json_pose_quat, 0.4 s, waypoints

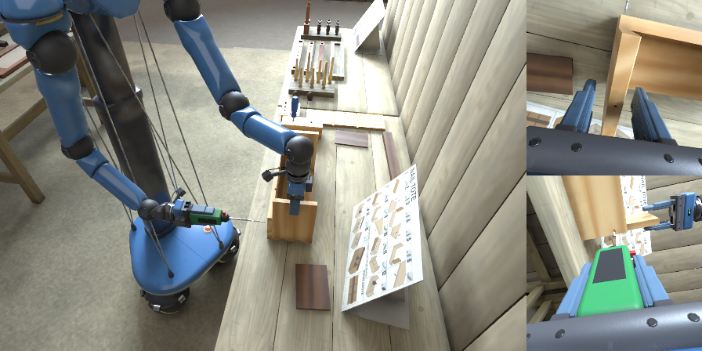R 423 -70 86, 85 53 0, 0 0 100, 46. L 659 78 187, 0 0 -100, -54 84 0, 45. Base. Camera 1033 -523 993, -46 55 -69, 77 64 -1
{"right": {"position": [0.423, -0.070, 0.086], "rotation": [0.342, 0.343, 0.619, 0.618], "gripper": 0.046}, "left": {"position": [0.659, 0.078, 0.187], "rotation": [0.002, 0.279, -0.960, 0.000], "gripper": 0.045}, "base": [0.000, 0.000, 0.000]}

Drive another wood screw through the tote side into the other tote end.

{"right": {"position": [0.437, -0.061, 0.086], "rotation": [0.341, 0.339, 0.618, 0.622], "gripper": 0.036}, "left": {"position": [0.659, 0.078, 0.127], "rotation": [0.002, 0.278, -0.960, 0.001]}}
